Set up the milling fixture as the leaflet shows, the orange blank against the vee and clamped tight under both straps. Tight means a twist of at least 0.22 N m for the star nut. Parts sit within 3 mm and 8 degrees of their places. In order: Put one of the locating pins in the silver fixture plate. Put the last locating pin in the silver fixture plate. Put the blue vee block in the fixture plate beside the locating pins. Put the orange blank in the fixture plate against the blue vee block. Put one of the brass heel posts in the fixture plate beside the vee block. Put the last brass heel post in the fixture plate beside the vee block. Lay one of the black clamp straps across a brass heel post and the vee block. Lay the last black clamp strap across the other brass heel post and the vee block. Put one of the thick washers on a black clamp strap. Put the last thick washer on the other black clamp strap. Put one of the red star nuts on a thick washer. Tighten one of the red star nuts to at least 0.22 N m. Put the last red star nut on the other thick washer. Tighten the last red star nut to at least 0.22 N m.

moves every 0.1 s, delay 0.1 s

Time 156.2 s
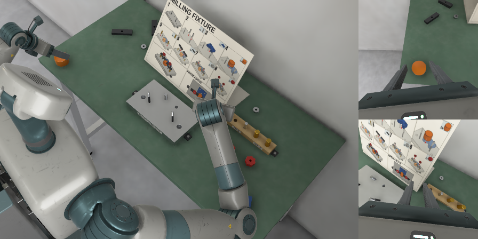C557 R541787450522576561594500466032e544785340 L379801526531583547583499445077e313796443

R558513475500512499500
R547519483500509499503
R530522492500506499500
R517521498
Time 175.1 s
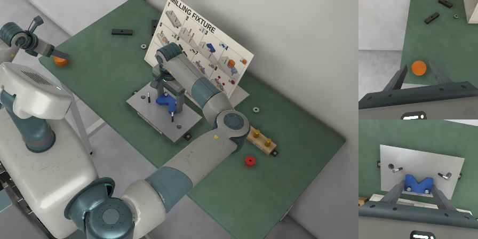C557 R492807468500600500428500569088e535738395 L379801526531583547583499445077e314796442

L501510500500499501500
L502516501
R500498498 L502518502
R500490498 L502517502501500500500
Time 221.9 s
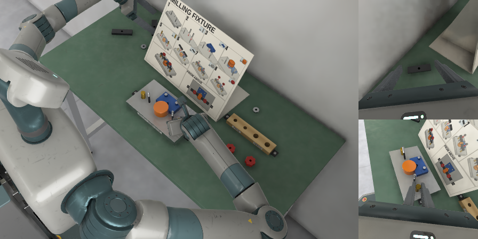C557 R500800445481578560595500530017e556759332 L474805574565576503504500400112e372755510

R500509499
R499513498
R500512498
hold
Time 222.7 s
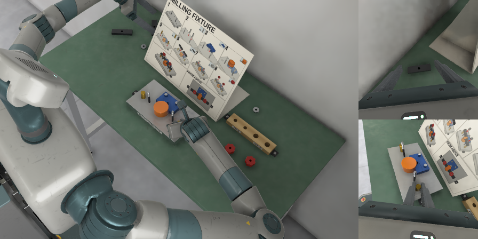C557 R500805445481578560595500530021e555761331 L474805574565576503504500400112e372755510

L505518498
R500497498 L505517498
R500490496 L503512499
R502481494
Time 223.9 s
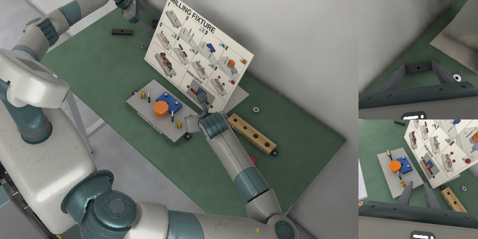C557 R523791443490577563599500516036e560750321 L476812574565576503504500400090e374758509

R571503516502515500500e501497499 L499498499500500500500
R570505520502516500506e500499507
R568507525502516499500e499501515
R566509529502516499503e498503523
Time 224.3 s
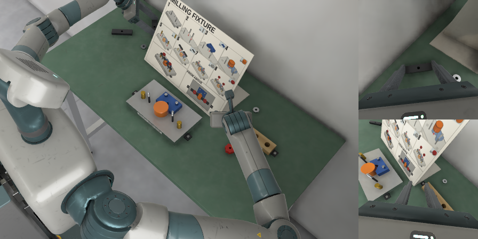C557 R546792448500576565600501499042e561749322 L476812574565576503504500400090e374758509

R564511532501515499500
R562513533501515499500
R552519530501513499500
R540524526501510499500
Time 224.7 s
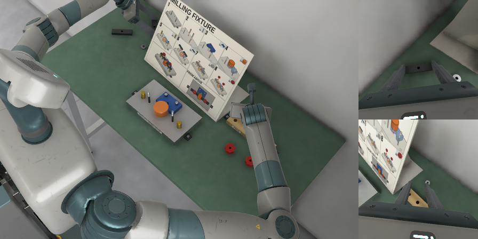C557 R567796459511575565598500483045e560750331 L476812574565576503504500400090e374758509

R524526518501506499500
R513523511
R504515505
hold
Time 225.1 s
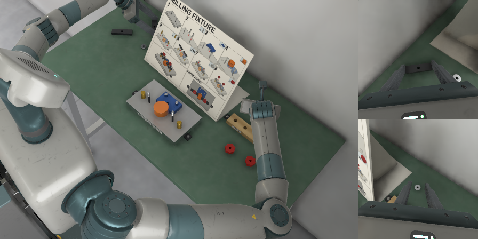C557 R575804465516575564597500476045e558754336 L476812574565576503504500400090e374758509

hold
hold
hold
hold
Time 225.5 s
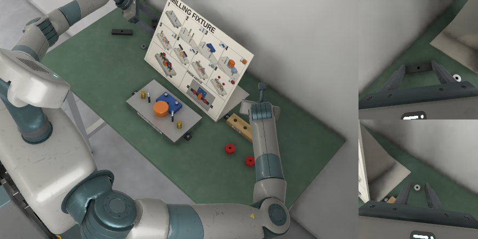C557 R575805465516575564597500476045e557754336 L475812574565576503504500400090e374758509

hold
L500489498
L500479498
L500464498
L499453496
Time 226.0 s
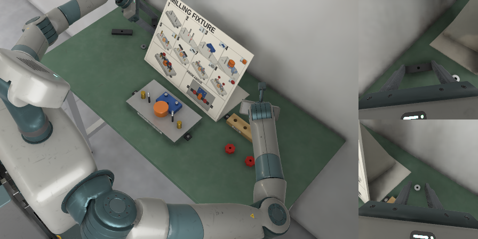C557 R575805465516575564597500476045e557754336 L476808574565576503504500400090e373756510

L495446489500499500500
L489445480500497500500
L482453466500494500500
L475464454500492500500
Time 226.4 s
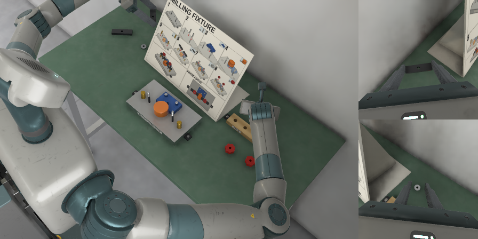C557 R575805465516575564597500476045e557754336 L473791570565576505508500400090e365750511

L471474444500491499500
L471479438499490499500
L474482434499490499500
L478484432499490500500
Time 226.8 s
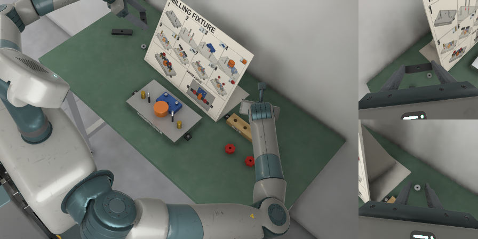C557 R575805465516575565597500476045e557754336 L464784552564576513519501402090e344741507

L486487430499489500500
L494489430499489500500
L504491430499489500500
L511493431499489500500
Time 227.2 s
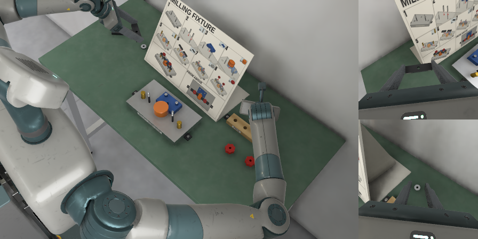C557 R575805465516575565597500476045e557754336 L461780530561576521531501405090e335734505

L519496432499489500500
L526497435500489499500
L535499442500489499500
L543501448500489499500
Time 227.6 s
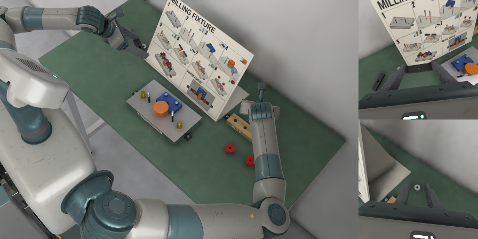C557 R575805465516575564597500476045e557754337 L467780510559576528543500410090e347748506

L549503452500489500500
L552504453500489500500
L550503450500490500500e601542488
L547502446500490500500e596522491
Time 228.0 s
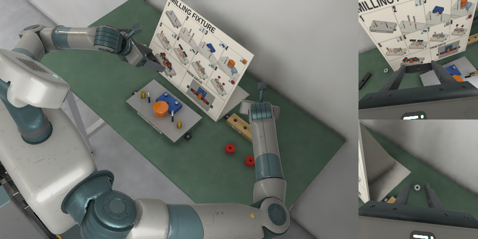C557 R575805465516575564597500476045e557754337 L483782495555576535554500416090e378767504

L541500442500491500500e591503494
L534498440500491500500e587489497
R499499499 L523497444500492500500e575483497
L512496449500494500500e563478498
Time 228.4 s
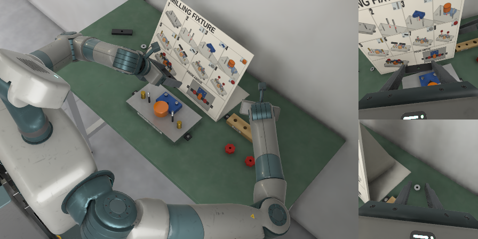C557 R575805465516575565597500476045e557754337 L495782476551576541563500422090e406767502

L504495453500495500500e557461504
L499494454499495500500e557439511
L496493456499494500500e562420511
L494494458499494501500e564413504
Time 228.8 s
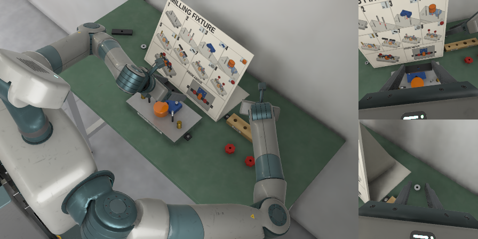C557 R575805465516575565597500476045e557754337 L496780461549575544567500426090e426751504

L495501463500494501500e558432494
L500510470500495501500e546460486
L502518479e530481487
L502520488499498501500e517486493
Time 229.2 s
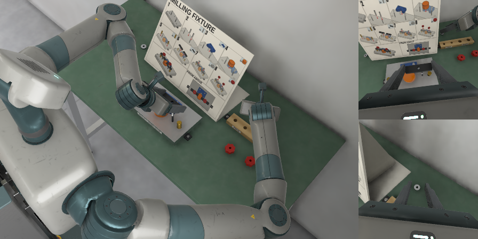C557 R575805465516575565597500476045e557754337 L496783451546575547572500430090e443734500

L500515495e507489498
Le501493501
hold
hold
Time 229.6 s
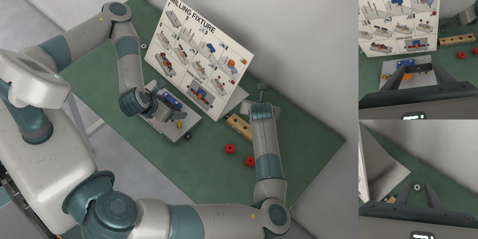C557 R575805465516575565597500476045e557754337 L496787450545576547572500431090e445732499

hold
hold
L499499500
L499500500
L498500500
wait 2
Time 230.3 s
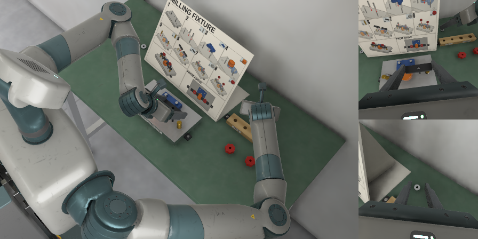C557 R575805465516575565597500476045e557754336 L496787450545576547572500431090e445732500

hold
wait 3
L499501500501500499500e501494501
L498502500e501492502
L498504500e502490501
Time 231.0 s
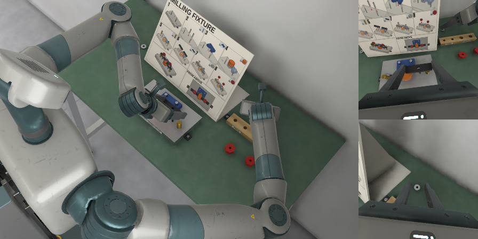C557 R575805465516575565597500476045e557754336 L496788450545576547572500431090e445731500

L498504500e502490500
L499504500e503488500
L499504500e503488500
L499507499e503490500
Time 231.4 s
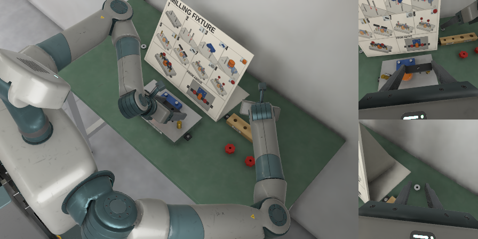C557 R575805465516575565597500476045e557754337 L496789450545575548572500431090e446728499

L499510499e503493499
L499514499e505491498
L499517499e507489497
L498518499e508489496
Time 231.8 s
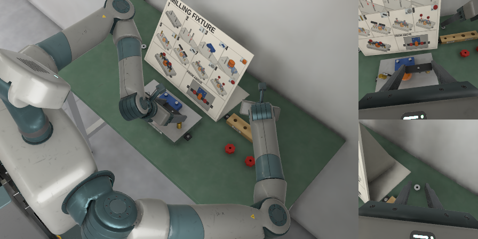C557 R575805465516575565597500476045e557754337 L496794450545575548572500431090e448725499

L498516499e506491498
L499510500e504495497
Le501496500
hold
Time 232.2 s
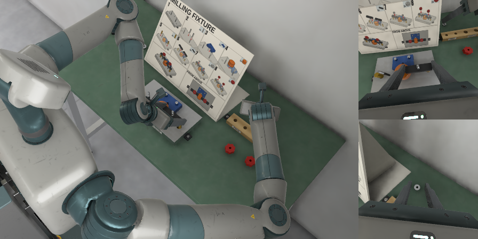C557 R575805465516575565597500476045e557754337 L496798450545575547572500431090e450723497

hold
hold
L498500500500500500511
hold
hold
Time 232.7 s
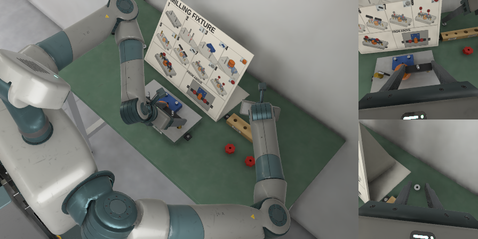C557 R575805465516575565597500476045e557754337 L496798450545575547572500431101e450723497

hold
L498495498e502493499
L497487496e507479497
L493474496500499500500e508467497
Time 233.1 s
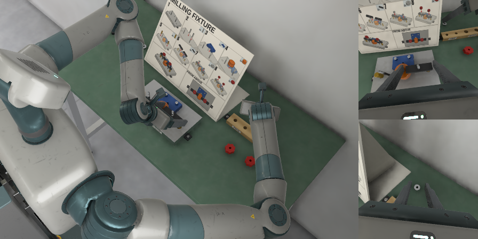C557 R575805465516575565597500476045e557754337 L496797450545576547572500431101e451721497

L489462498e504457501
L488462512498496501500e488454509
L492474534497493502500e467461523
L492488553495491503503e446472534
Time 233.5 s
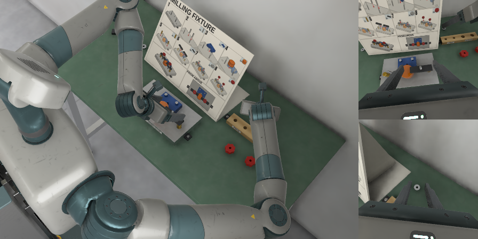C557 R575805465516575565597500476045e557754337 L493787453543576548574500433101e449707499

L487496564495490503500e432483540
L477497566494490503500e425488537
L467497563495490503500e421489535
L460495560495490503500e419490529
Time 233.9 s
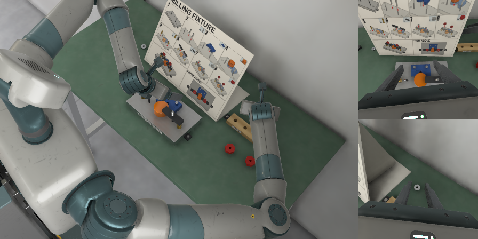C557 R575805465516575565597500476045e557754337 L488786474535581547581499442104e427702511

L455495556495489503500e419491524
L454497556495489503503e420493518
L456499557494489503500e420495513
L460501560494489503500
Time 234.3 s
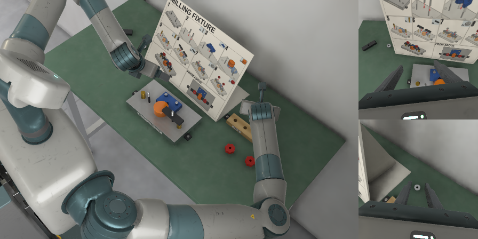C557 R575805465516575565597500476045e557754336 L474785492527585546588499452107e400699518

L464503562494488503500
L467505563494488503500e441504500
L469506563494488503500e449504498
L469508563494489502500e455504496
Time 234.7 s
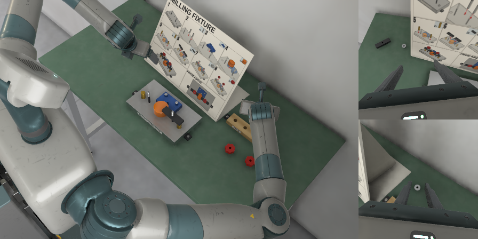C557 R575805465516575564597500476045e557754337 L463787513518589543593499464107e379700519

L469510562494489502500
L469511562494489502503
L469512562494489502500
L470513562494489501500e481508497
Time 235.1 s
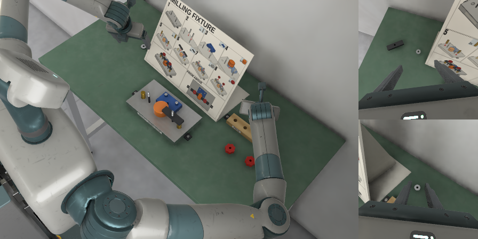C557 R575805465516575565597500476045e557754337 L454791533510592537597499476110e366703518

L470514562495489501500e485505497
Re500499502 L470514561495489501500e492504499
L470514561495489501500
L473515556495489501503
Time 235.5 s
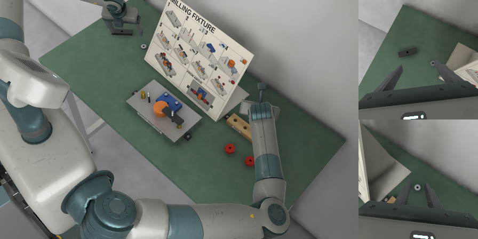C557 R575805465516575565597500476045e557754337 L444796554505595532599499488110e361704517

L477521547496491501500
L484525534497494501500
L491525519
L497519508
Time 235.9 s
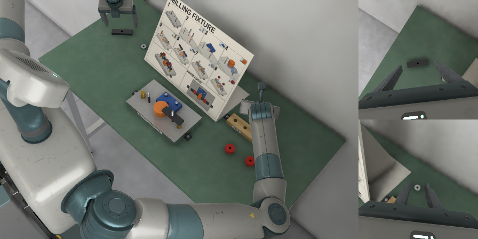C557 R575805465516575564597500476045e557754337 L438803567501596527600500496113e363708518

L499510502
hold
hold
hold
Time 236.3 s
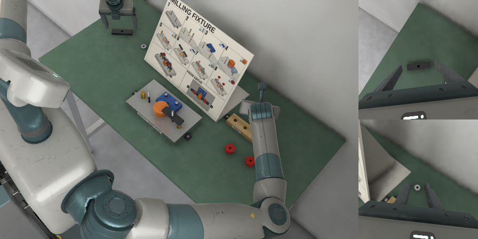C557 R575805465516575564597500476045e557754336 L438806568501596528600500496113e364709518

hold
hold
L500498498
L500498497
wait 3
L500506499500499500500
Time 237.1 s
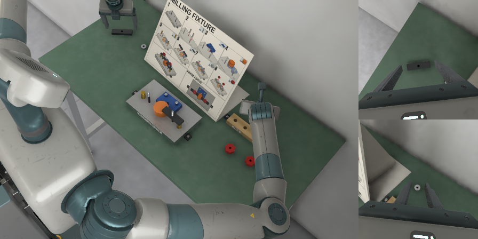C557 R575805465516575564597500476045e557754337 L438806568501596528600500496113e364709518

L500513499
L500518499
L500517500
L500512500e509503502
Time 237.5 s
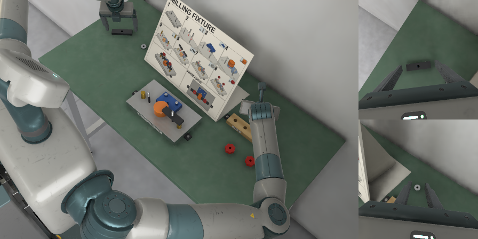C557 R575805465516575564597500476045e557754337 L438810568501596528600500497113e366711519

hold
hold
hold
hold
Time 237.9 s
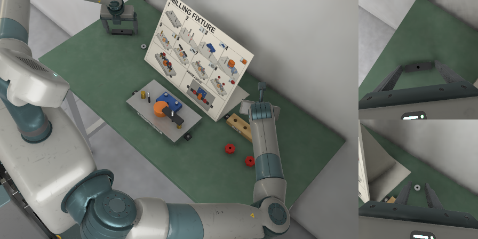C557 R575805465516575565597500476045e557754336 L438813568501596528600500497113e367711519

L500499499500500500460
L500499499500500500460
L500499498500500500460
L500498498500500500490
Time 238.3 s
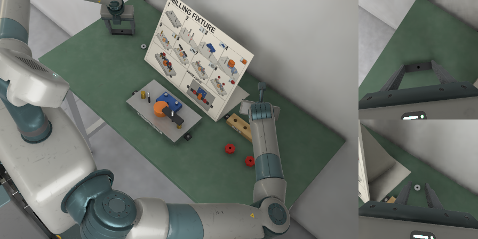C557 R575805465516575564597500476045e557754337 L438813568501596528600500497090e367711519

L500498498500500500490
L500498498500500500490
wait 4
L500490499
L500479499
L500464499
L501452496
